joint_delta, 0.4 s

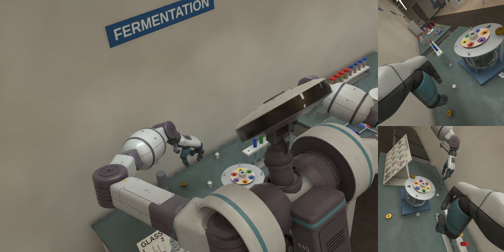R joints -10 69 33 117 96 -74 -33, 477 -489 329, 0 0 -100, 67 74 0, 6, tips 24 39 133, 26 77 135, 8 54 93. L joints 96 16 -98 76 109 -46 -48, 725 -164 222, 10 -2 -99, 10 99 -1, 24, tips 21 -27 153, 22 -89 155, 9 -54 93. Torso joints 542. Base. Camera -489 624 1378, 70 -46 -55, -61 -79 -12

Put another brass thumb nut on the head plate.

R500500500499501500499501t500500500i499500500m500501500 L478462432409424616662499t500500500i500500500m500500500 B500500500
